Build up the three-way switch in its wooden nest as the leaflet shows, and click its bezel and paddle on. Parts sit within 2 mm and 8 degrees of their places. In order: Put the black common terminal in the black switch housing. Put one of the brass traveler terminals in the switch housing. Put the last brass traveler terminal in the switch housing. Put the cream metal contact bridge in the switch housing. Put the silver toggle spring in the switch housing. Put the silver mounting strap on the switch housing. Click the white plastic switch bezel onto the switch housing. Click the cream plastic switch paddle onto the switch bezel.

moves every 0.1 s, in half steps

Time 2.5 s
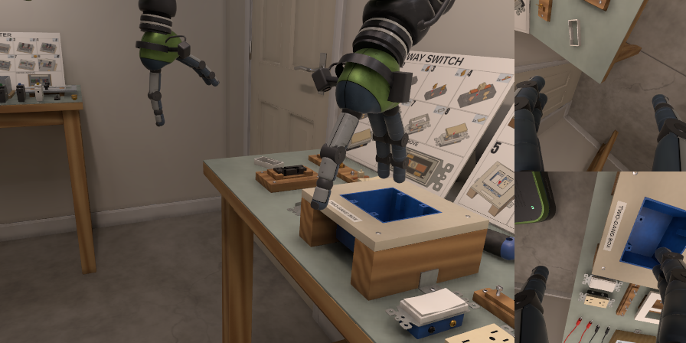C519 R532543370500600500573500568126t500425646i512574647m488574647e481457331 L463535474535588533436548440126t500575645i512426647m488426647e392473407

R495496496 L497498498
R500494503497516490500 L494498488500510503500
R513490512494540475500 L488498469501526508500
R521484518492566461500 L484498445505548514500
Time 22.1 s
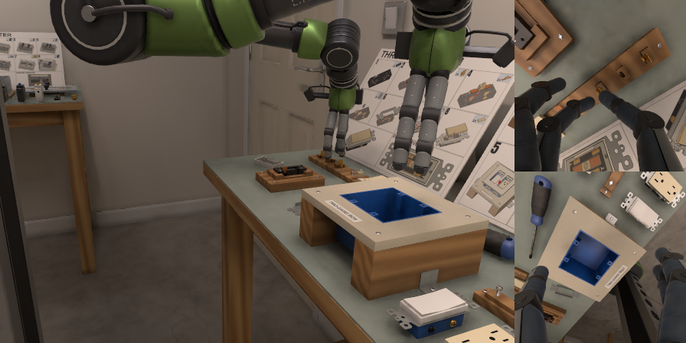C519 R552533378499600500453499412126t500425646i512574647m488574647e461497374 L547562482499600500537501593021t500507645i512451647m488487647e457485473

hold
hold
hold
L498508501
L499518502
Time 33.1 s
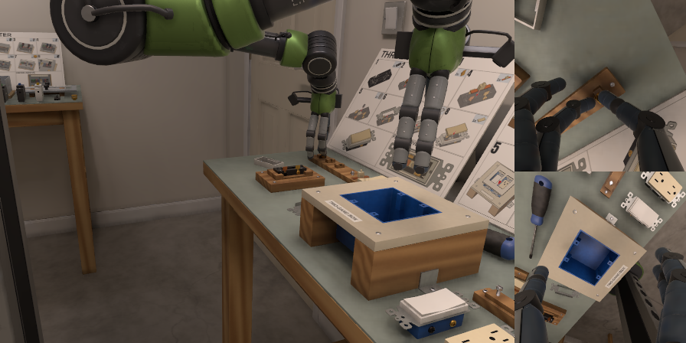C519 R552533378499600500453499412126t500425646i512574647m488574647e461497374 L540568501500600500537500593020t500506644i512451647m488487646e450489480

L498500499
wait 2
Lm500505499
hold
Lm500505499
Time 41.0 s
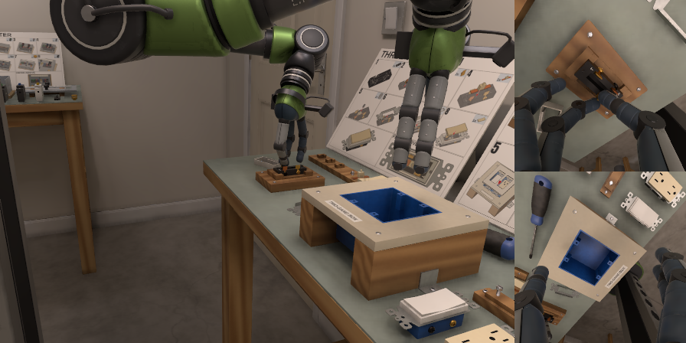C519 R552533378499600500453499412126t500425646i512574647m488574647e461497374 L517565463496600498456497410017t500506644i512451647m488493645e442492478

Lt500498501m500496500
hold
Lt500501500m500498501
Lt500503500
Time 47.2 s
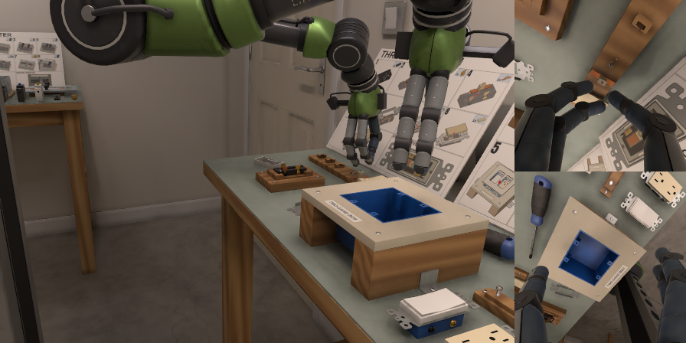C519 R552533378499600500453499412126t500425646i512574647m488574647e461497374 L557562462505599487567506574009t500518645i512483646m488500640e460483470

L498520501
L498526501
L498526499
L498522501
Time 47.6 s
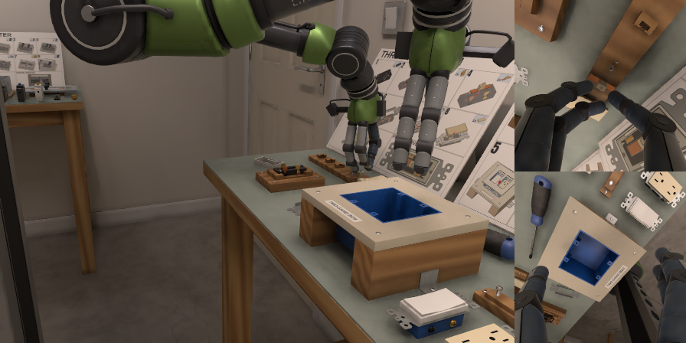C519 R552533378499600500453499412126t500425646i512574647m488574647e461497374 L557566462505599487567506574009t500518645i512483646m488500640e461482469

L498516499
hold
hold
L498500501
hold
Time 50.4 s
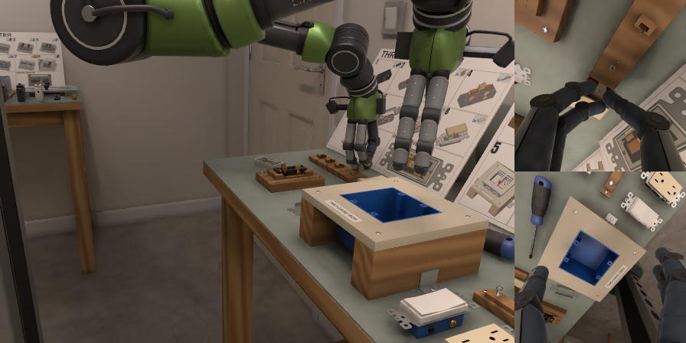C519 R552533378499600500453499412126t500425646i512574647m488574647e461497374 L556564462505599489567505574001t500512645i512487647m488500640e461482469

L436446499513502506500t500504502i500504500
L405454498510500509500
L376470499506498510500t500499500
L363484499497496512500t500498499i500499500
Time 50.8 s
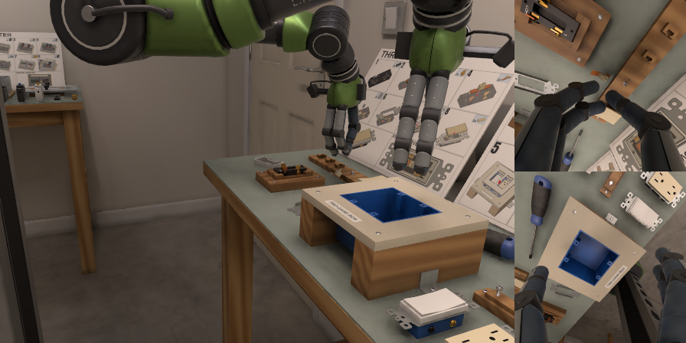C519 R552533378499600500453499412126t500425646i512574647m488574647e461497374 L542557462501600494567503575002t500515647i512490647m488500640e448489470

L359496500490496512500t500498499
L373506500487494511500t500498499
L396518500481492507500
L427524500484492504500
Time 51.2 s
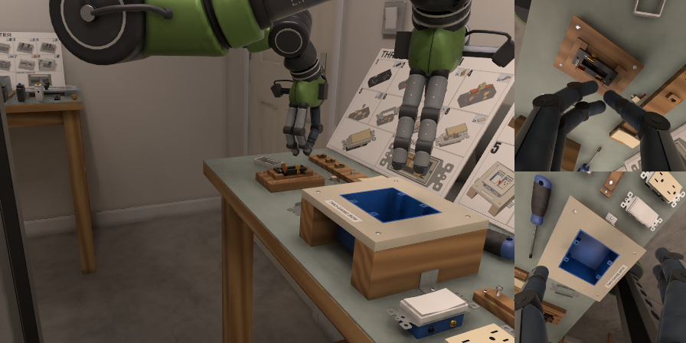C519 R552533378499600500453499412126t500425646i512574647m488574647e461497374 L524558462497599487564512576001t500513646i512489647m488500640e431495473

L456528502
L477524500494498500500
hold
hold
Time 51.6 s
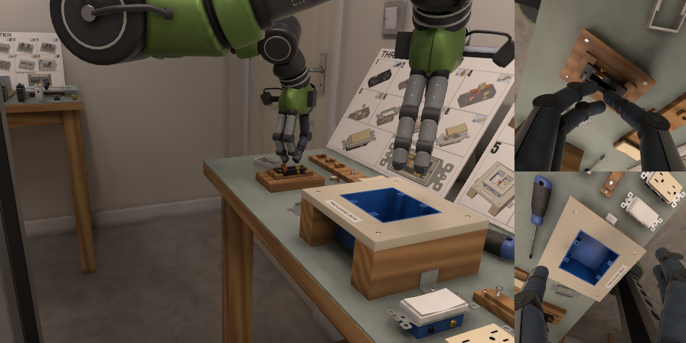C519 R552533378499600500453499412126t500425646i512574647m488574647e461497374 L520562462497599483562515577001t500512645i512489647m488500640e426496474

hold
L498500501
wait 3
L498486499
L500476500502498501500
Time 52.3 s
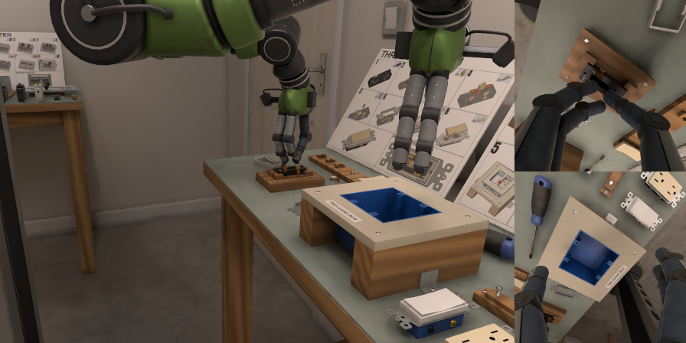C519 R552533378499600500453499412126t500425646i512574647m488574647e461497374 L520562462497599483562515577001t500512645i512489647m488500640e426496474

L506470502505488504500
L513474506509476507500
L525480507510456507500
L537486510510438507500
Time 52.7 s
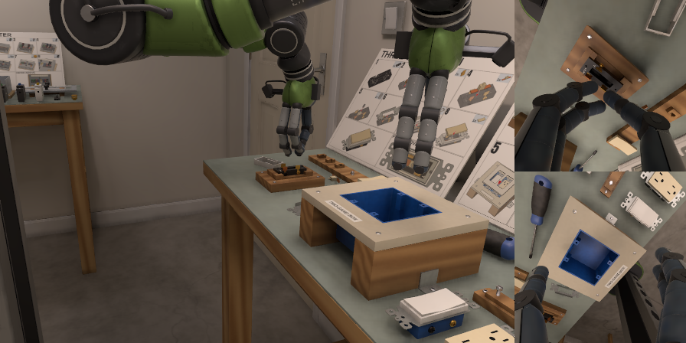C519 R552533378499600500453499412126t500425646i512574647m488574647e461497374 L521558462496599486556514581001t500512645i512489647m488500640e430495473

L548488513509420505500
L558492516508408500500
L563496520507400496500
L565500520508396492500
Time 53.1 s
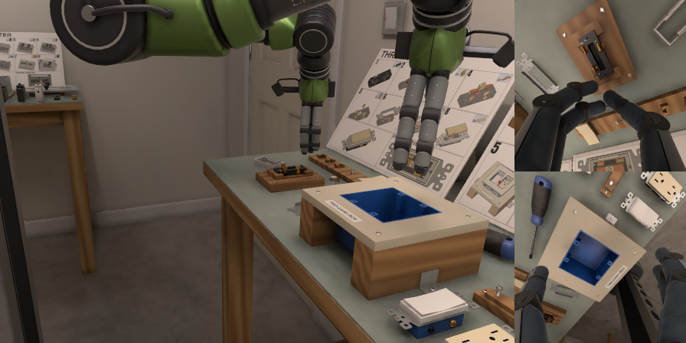C519 R552533378499600500453499412126t500425646i512574647m488574647e461497374 L529557464499599489518511598001t500512645i512489647m488500640e444491471

L561506519510398488500
L557512518511400484500
L545522517511408482500
L533528515512416480500
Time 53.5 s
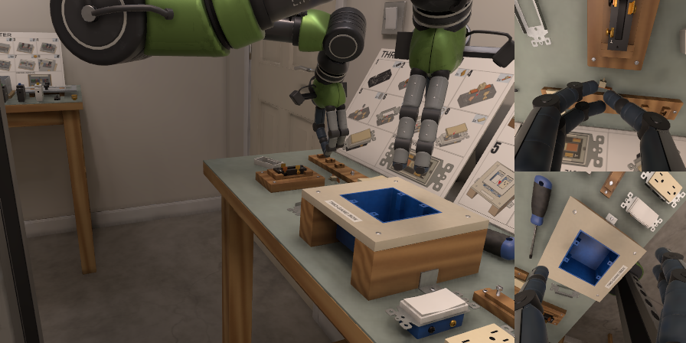C519 R552533378499600500453499412126t500425646i512574647m488574647e461497374 L539559467510599496465507593001t500512645i512489647m488500640e458484468

L520532510510430480500
L511532505507442481500
L503528503504462487500
L501522502502478492500
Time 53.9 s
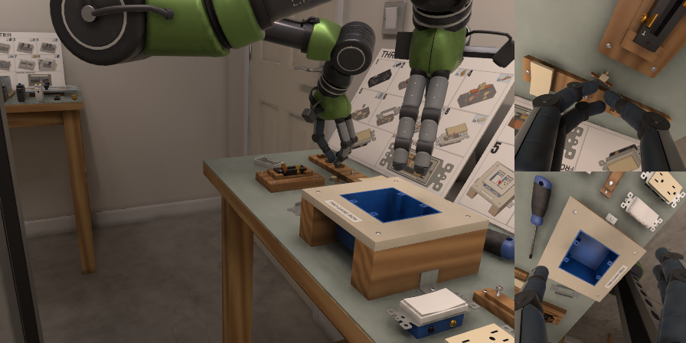C519 R552533378499600500453499412126t500425646i512574647m488574647e461497374 L543564468520598506434508575001t500512645i512489647m488500640e463480467

L499514502
hold
hold
hold
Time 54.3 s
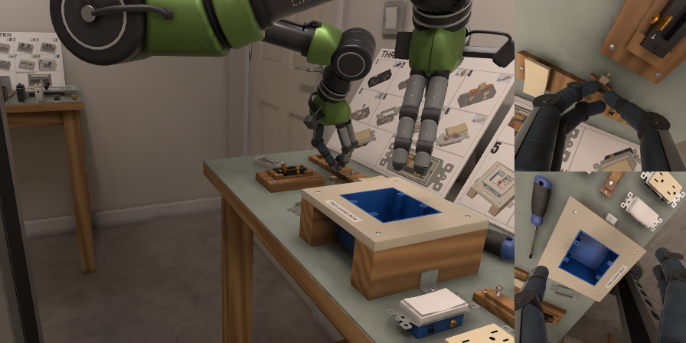C519 R552533378499600500453499412126t500425646i512574647m488574647e461497374 L544566468521597508429509570001t500512645i512489647m488500640e465479467

hold
Li500505499m500504498
hold
Lm500503498
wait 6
L496508501494500498500
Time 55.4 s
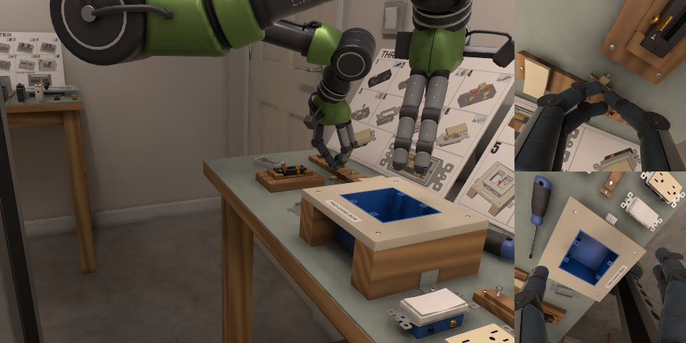C519 R552533378499600500453499412126t500425646i512574647m488574647e461497374 L544566468521597508429509570000t500513645i512494646m488503639e465479467

L496518501490500497500
L495524503
L498524501
L498518501
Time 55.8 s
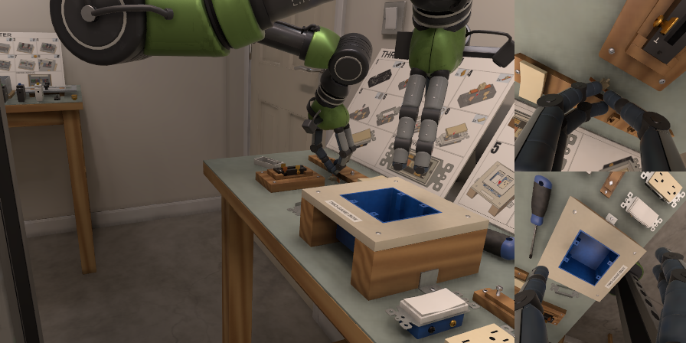C519 R552533378499600500453499412126t500425646i512574647m488574647e461497374 L543569468522597505429513570000t500513645i512494646m488503638e465479468

L498514499
L496510501
L498506501
L498504501
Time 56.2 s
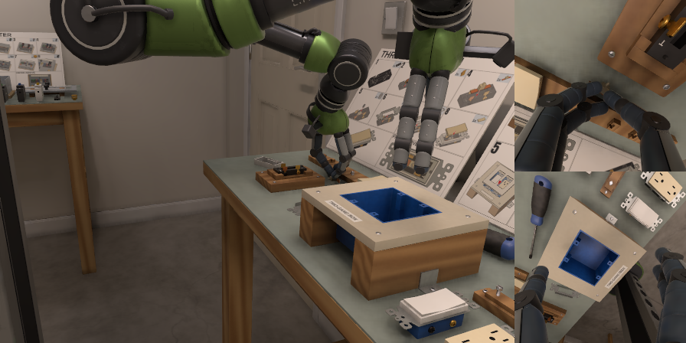C519 R552533378499600500453499412126t500425646i512574647m488574647e461497374 L544571468522597504429513570000t500512645i512494646m488503638e466478467

L498502501
L494502500m500501499
L492500498
L490500497
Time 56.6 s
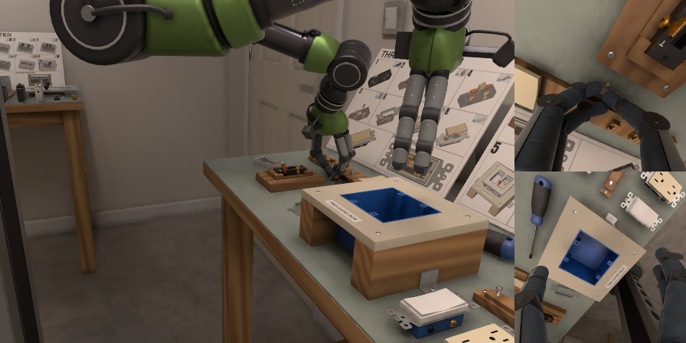C519 R552533378499600500453499412126t500425646i512574647m488574647e461497374 L543572468522597504429513570000t500512645i512494646m488503638e466478467

L488500497i500500499
L487500496i500501499
L485500496t500500501
L485500496
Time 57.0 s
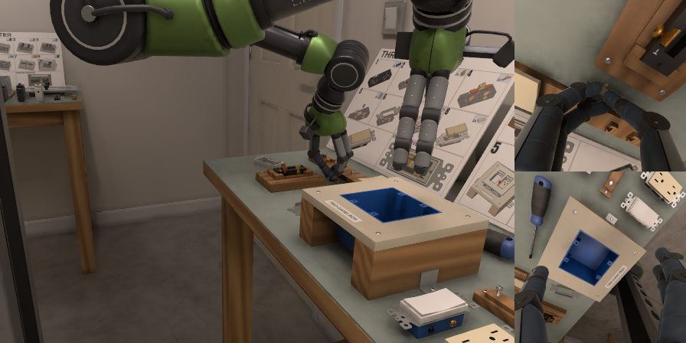C519 R552533378499600500453499412126t500425646i512574647m488574647e461497374 L542572468522597504429513570000t500512645i512494645m488503638e464480467

L486500498
L490500499i500502500
hold
hold
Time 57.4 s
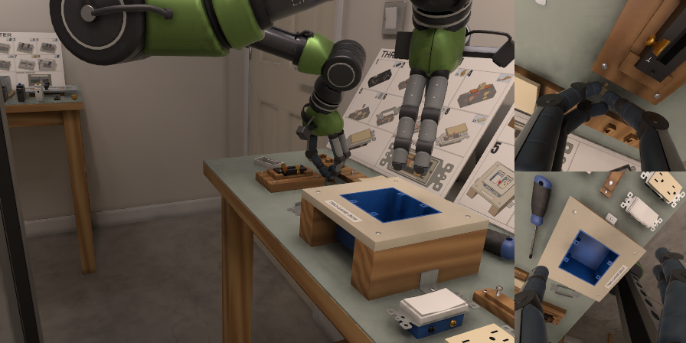C519 R552533378499600500453499412126t500425646i512574647m488574647e461497374 L541572467522597504430513570000t500513646i512494646m488503638e462481467

hold
L496498501
L496494501
L498488501
L499482502500502500500
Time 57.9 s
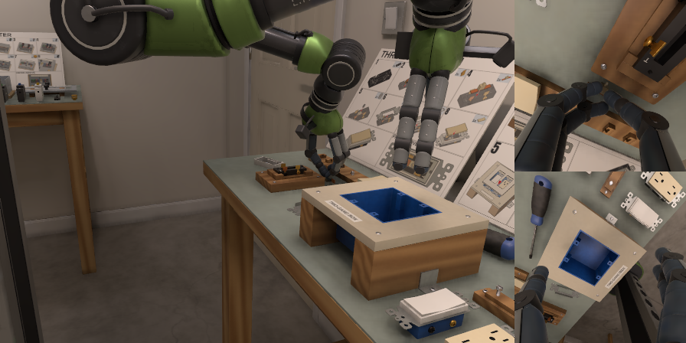C519 R552533378499600500453499412126t500425646i512574647m488574647e461497374 L540571467522597504429513570000t500513646i512494646m488503638e462481468

L503478503501512504500t500499498i500500499
L505478505502524509500t500500499i500499500
L509478505504534514500
L511480505504536516500
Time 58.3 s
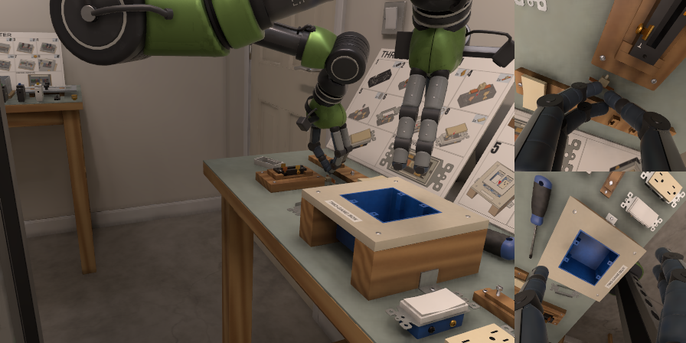C519 R552533378499600500453499412126t500425646i512574647m488574647e461497374 L542568467518598503438509578000t500513645i512494645m488504638e462481468

L507486504503528511500
L503492503502516507500
hold
hold
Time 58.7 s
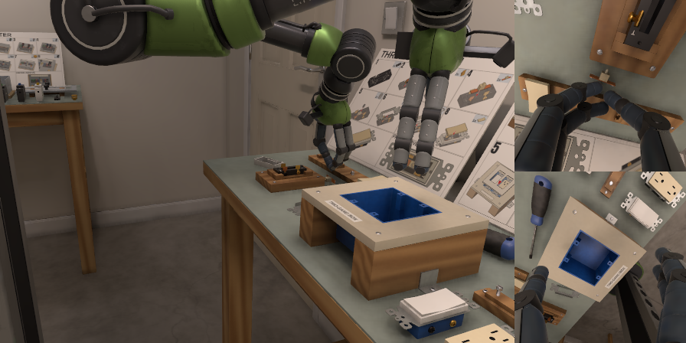C519 R552533378499600500453499412126t500425646i512574647m488574647e461497374 L543567468514599503445505584000t500513645i512494645m488504638e465479467

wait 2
Lt500504500i500497500m500503498
hold
Li500497500m500502498
Li500496501m500501498
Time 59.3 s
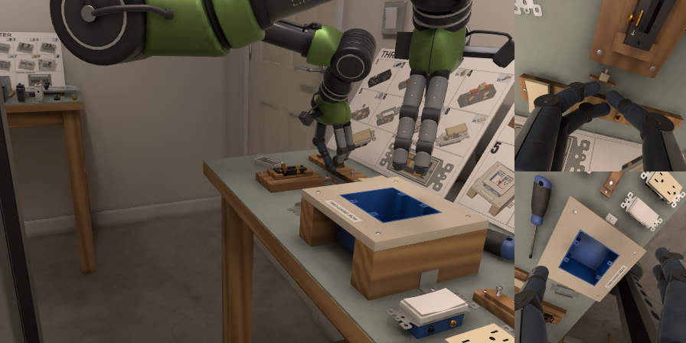C519 R552533378499600500453499412126t500425646i512574647m488574647e461497374 L543567468514599503445505584000t500516646i512492645m488506636e465479467

Lt500501500i500496501m500501498
Li500496501
Li500496501
Li500496500
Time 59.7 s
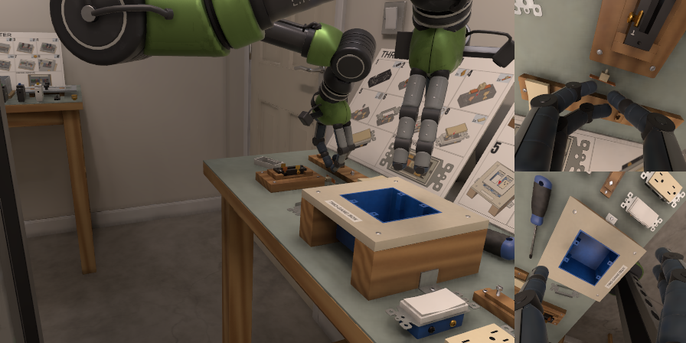C519 R552533378499600500453499412126t500425646i512574647m488574647e461497374 L543567468514599503445505584003t500517646i512487646m488507634e465479467

hold
Li500498500
hold
hold
L493506502500492500500
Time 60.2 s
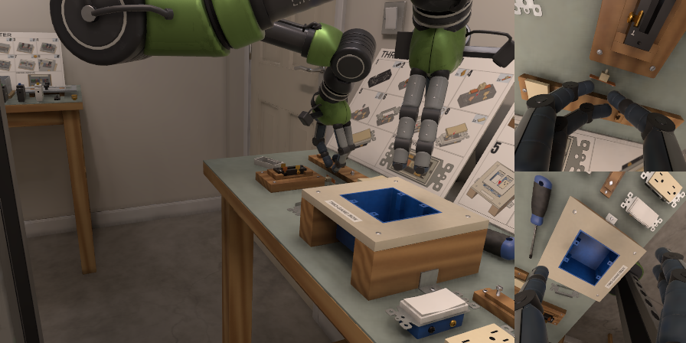C519 R552533378499600500453499412126t500425646i512574647m488574647e461497374 L543567468514599503445505584005t500517646i512484646m488507634e465479467

L493514502500484500500
L493518502500482500500
L496516501
L498510501
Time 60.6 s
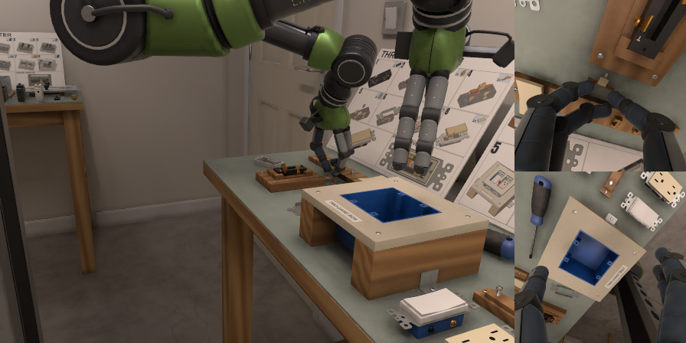C519 R552533378499600500453499412126t500425646i512574647m488574647e461497374 L542570468514599504439505579005t500517646i512484646m488507634e468477467

L496508501
hold
L498502501
hold
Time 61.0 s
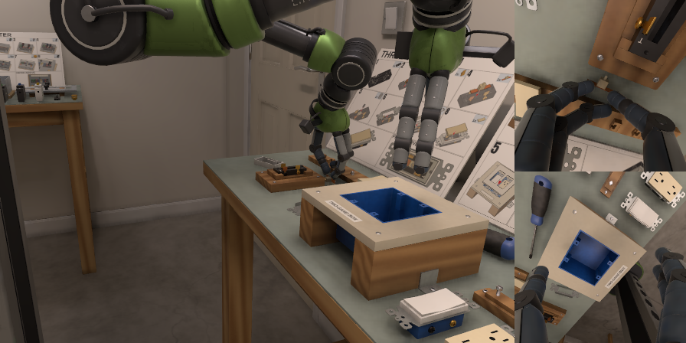C519 R552533378499600500453499412126t500425646i512574647m488574647e461497374 L542571468513599504439505579005t500517646i512484646m488507634e469476466

hold
hold
hold
L496500501
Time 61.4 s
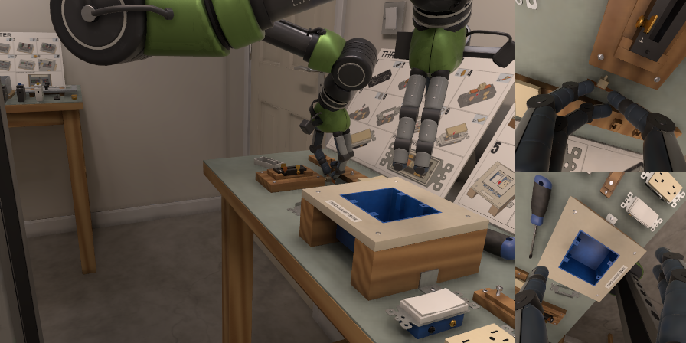C519 R552533378499600500453499412126t500425646i512574647m488574647e461497374 L542571468513599504439505579005t500517646i512484646m488507634e469476466

hold
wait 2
L499500502i500499500
Li500498500
L501500502i500498501
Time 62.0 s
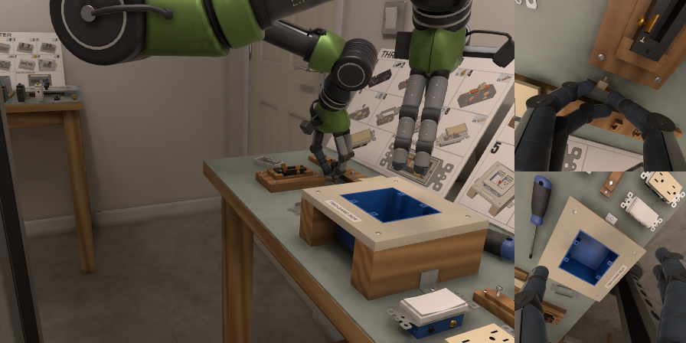C519 R552533378499600500453499412126t500425646i512574647m488574647e461497374 L542571468514599504439505579005t500517646i512484646m488507634e469476466

L501500502i500497501
L501500502i500498501
L501500502i500500501
L501500502i500501500
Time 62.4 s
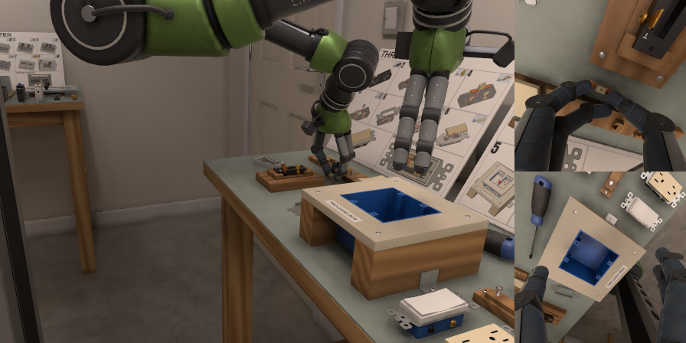C519 R552533378499600500453499412126t500425646i512574647m488574647e461497374 L543571468513599504439505579006t500517646i512482648m488507634e471475466

L501500502i500502499
hold
L499500502
hold
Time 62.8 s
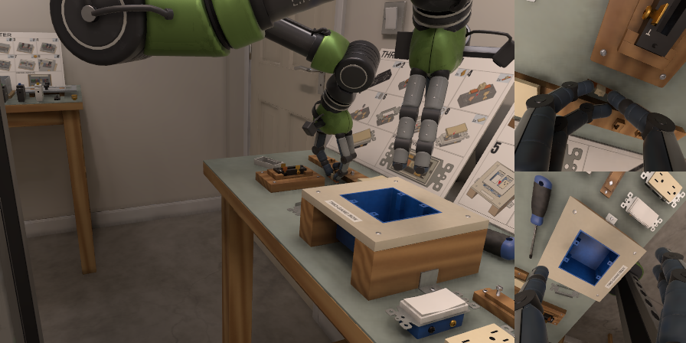C519 R552533378499600500453499412126t500425646i512574647m488574647e461497374 L544572468513599504439505579005t500517646i512484646m488507634e472473466

hold
L496494501
L496488501
L496480501
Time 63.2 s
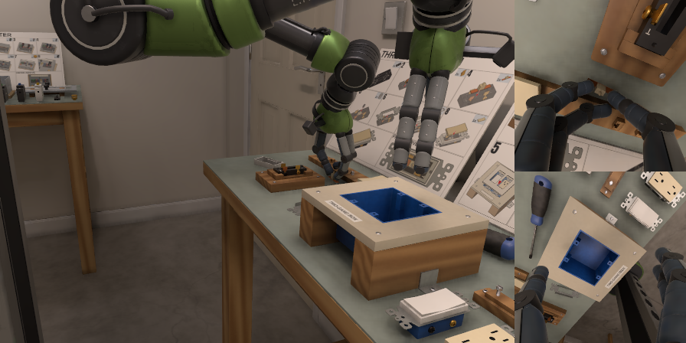C519 R552533378499600500453499412126t500425646i512574647m488574647e461497374 L544571468513599504438505579005t500517646i512484646m488507634e472474466

L496472501
L498468501
L498468501
L496478501
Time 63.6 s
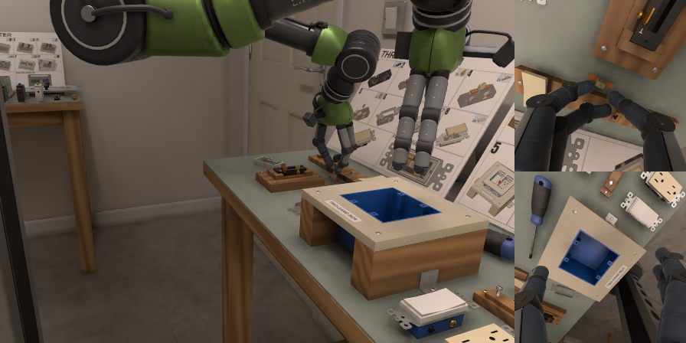C519 R552533378499600500453499412126t500425646i512574647m488574647e461497374 L543567468514599504439505579005t500517646i512484646m488507634e468477467

hold
L496494501
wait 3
Lm500497502
hold
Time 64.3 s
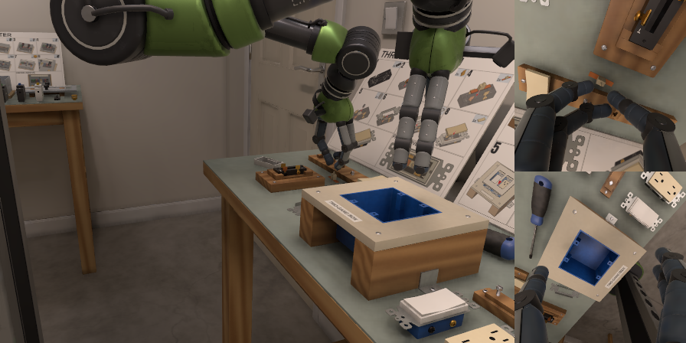C519 R552533378499600500453499412126t500425646i512574647m488574647e461497374 L543566468513599504439505579005t500517646i512484646m488506634e467477467

Lm500498502
Lm500499502
Lm500499502
Lm500499502
Lm500499502
Lm500499501
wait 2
L499510502498492499500
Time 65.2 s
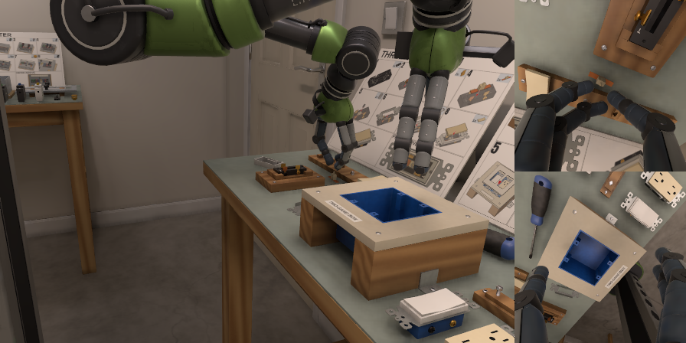C519 R552533378499600500453499412126t500425646i512574647m488574647e461497374 L543566468513599504438505579007t500517646i512484646m488503639e467477467

L501520502498486499500
L501526502498486499500
L501526502
L498522499
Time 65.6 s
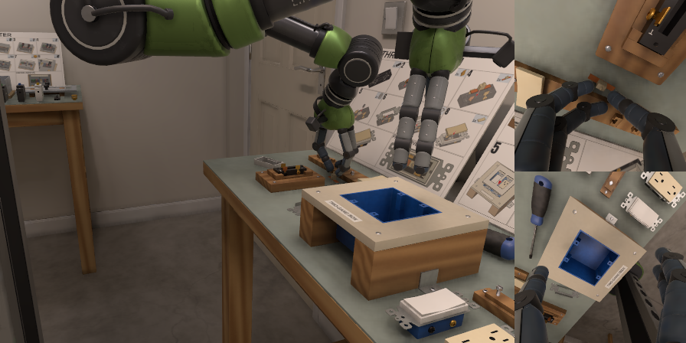C519 R552533378499600500453499412126t500425646i512574647m488574647e461497374 L544570468513599504434506575007t500517646i512484646m488503639e472473466

L498514499
L496508501
hold
hold
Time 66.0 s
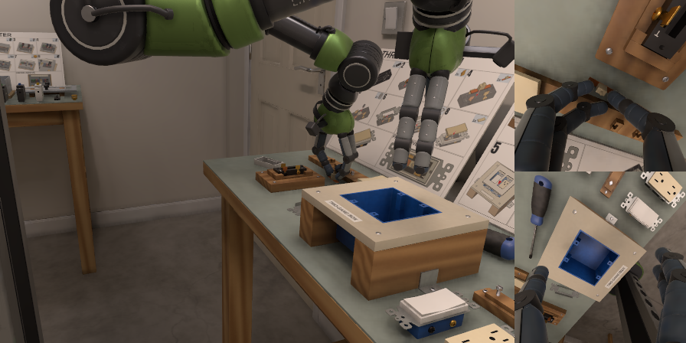C519 R552533378499600500453499412126t500425646i512574647m488574647e461497374 L544572468513599504433506574007t500517646i512484646m488503639e475471466

hold
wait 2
Lt500496501i500503501
hold
Lt500495500
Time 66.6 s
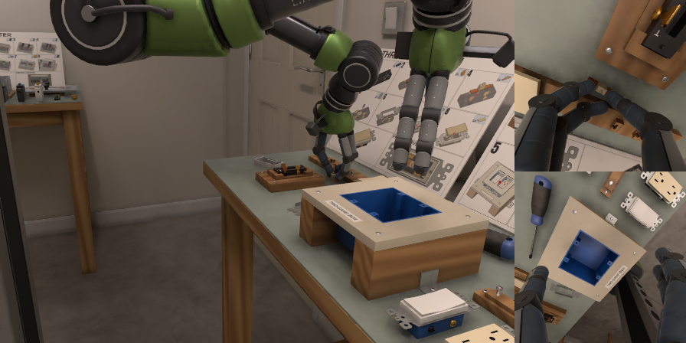C519 R552533378499600500453499412126t500425646i512574647m488574647e461497374 L544572468513599504433506574004t500515646i512485647m488503639e475471466

Lt500494499i500504499
Lt500493498i500504499
Lt500493498i500504499
Li500505499
